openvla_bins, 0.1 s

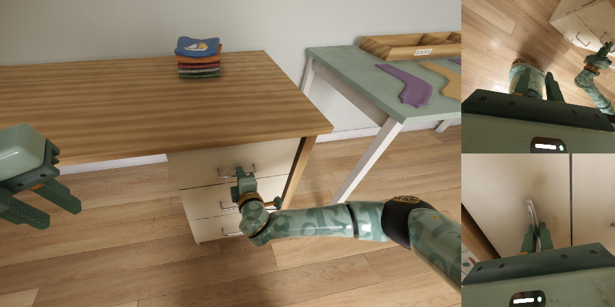R 29 62 633, -17 -53 83, 4 84 54, 10. L -240 80 265, 8 64 77, 86 -43 27, 30. Base. Head -10 45. Camera 1155, 0 -71 -71

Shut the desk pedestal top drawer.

128 128 128 128 128 128 0 128 128 128 128 128 128 70 128 128 128 128 128
